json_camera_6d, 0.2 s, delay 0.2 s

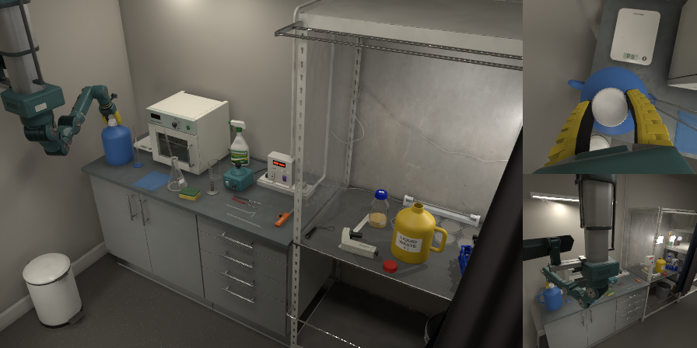R -842 -295 2711, 5 60 80, 99 5 -11, 53. Base. Camera 1369, -1 -86 -51
{"arm": {"position": [-0.842, -0.295, 2.711], "rotation": [0.102, -0.795, 0.597, 0.993, 0.048, -0.105], "gripper": 0.053}, "base": [0.000, 0.000, 0.000]}

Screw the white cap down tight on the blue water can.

{"arm": {"position": [-0.840, -0.288, 2.713], "rotation": [0.572, -0.697, 0.434, 0.784, 0.307, -0.540], "gripper": 0.043}, "base": [0.000, 0.000, 0.000]}
